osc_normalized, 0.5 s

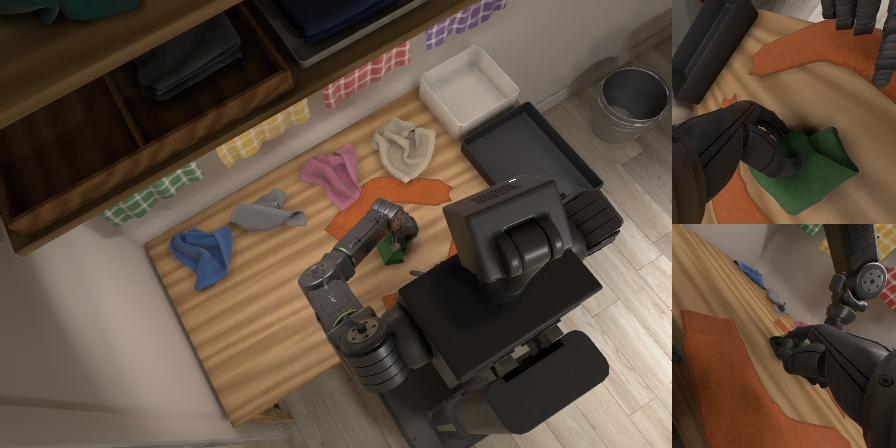R 231 -48 850, 34 16 -93, 84 39 37, 0, tips 27 65 79, 25 93 102, 4 34 53, -8 32 49, -18 31 46. L 379 -50 837, 6 32 -95, 17 93 32, 34, tips 12 -15 104, 18 -62 106, 4 -62 106, -11 -62 102, -23 -64 92. Base. Camera -42 253 2288, 36 -11 -93, -51 -85 -10

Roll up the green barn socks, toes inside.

[0.000, 0.000, 0.000, 0.000, 0.000, 0.000, 1.00, 0.000, 0.000, 0.000, 0.000, 0.000, 0.000, 0.000, 0.000, 0.000, 0.000, 0.000, 0.000, 0.000, 0.000, 0.000, -0.005, -0.042, -0.012, -0.155, 0.029, 0.005, -0.22, 0.003, 0.056, 0.001, 0.000, -0.044, 0.000, 0.000, -0.044, 0.000, 0.000, -0.047, 0.000, -0.001, -0.038, 0.000, 0.000, 0.000, 0.000]
